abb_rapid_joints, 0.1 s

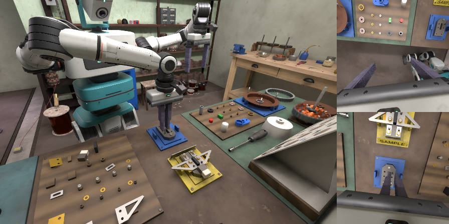R joints 109 -2 -111 78 -66 74 -93, 447 63 60, 0 0 -100, -24 -97 0, 12. L joints 146 82 -113 116 -69 115 -143, 316 401 219, 0 0 -100, 0 -100 0, 128. Torso joints 334. Base. Camera 832 -282 444, -62 59 -52, 68 74 2
T_ROB_R: MoveAbsJ [109.0,-2.2,-110.8,77.6,-65.8,74.3,-93.4], vmax, fine, tool0;
T_ROB_R: g_MoveTo 12.4;
T_ROB_L: MoveAbsJ [145.6,82.5,-113.2,115.8,-68.7,115.4,-143.2], vmax, fine, tool0;
T_ROB_L: g_MoveTo 128.0;
Set_torso [333.6];
Set_base [0.0,0.0,0.0];

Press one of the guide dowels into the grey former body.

T_ROB_R: MoveAbsJ [109.4,-2.2,-110.5,77.5,-65.6,74.7,-93.4], vmax, fine, tool0;
Set_base [-0.1,0.0,0.0];
